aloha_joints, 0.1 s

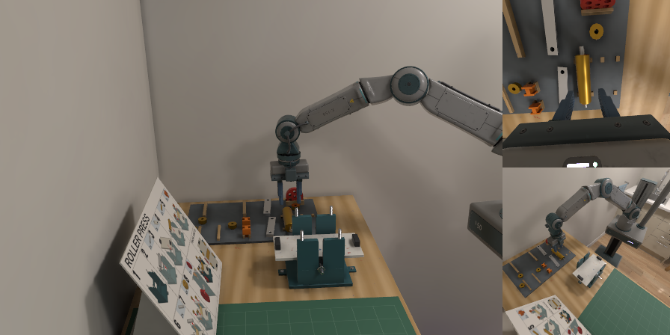R joints 37 58 23 62 158 -64 80, 655 -292 94, -1 0 -100, -100 8 1, 42. Torso joints 520. Base. Camera 941 1141 753, -11 -93 -35, -99 13 -4
[0.648, 1.019, 0.400, 1.073, 2.762, -1.124, 1.395, 0.39, 0.520, 0.000, 0.000, 0.000]

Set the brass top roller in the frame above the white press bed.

[0.672, 1.054, 0.450, 1.039, 2.714, -1.138, 1.432, 0.39, 0.521, 0.000, 0.000, 0.000]
